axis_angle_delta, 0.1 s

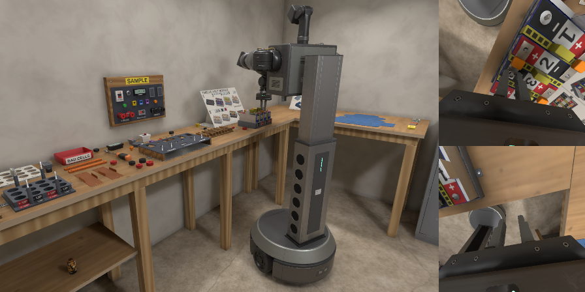R 501 -290 1033, 0 0 -100, 38 -92 0, 27. L 494 -84 976, 0 0 -100, 78 63 0, 14. Base. Camera -1140 1154 1321, 84 -44 -30, -46 -89 0

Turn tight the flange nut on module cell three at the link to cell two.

right position: 0.0 0.0 -0.1
left position: -0.1 0.0 0.0; rotation: 0.00 0.00 1.00 13.5; gripper: 0.0
base: 0.0 0.0 0.0
